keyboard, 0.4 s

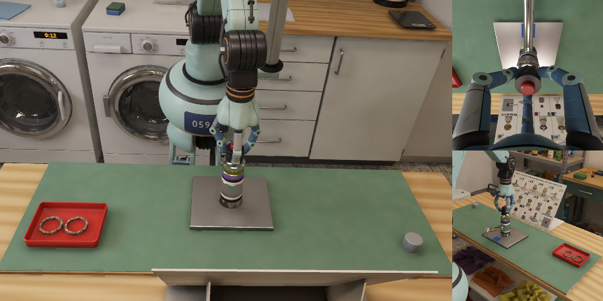R 50 585 744, -1 100 1, 88 1 -48, 38, tips 0 -25 146, 23 14 146, -24 14 146. Base. Camera 764, 3 62 79, 100 -5 0

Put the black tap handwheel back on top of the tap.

> r2 z16 thumb 0 -30 8 index 31 16 11 middle -33 20 12
